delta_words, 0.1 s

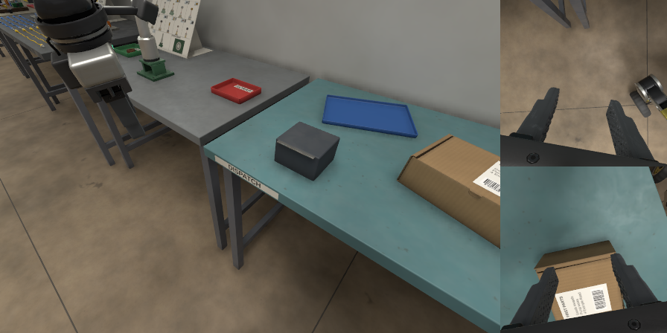R 557 202 176, 0 100 0, -85 0 -53, 60. L -192 194 330, 5 98 17, 50 13 -86, 54. Base. Head 12 42. Camera 406, 0 67 74, 100 0 0

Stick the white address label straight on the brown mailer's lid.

done
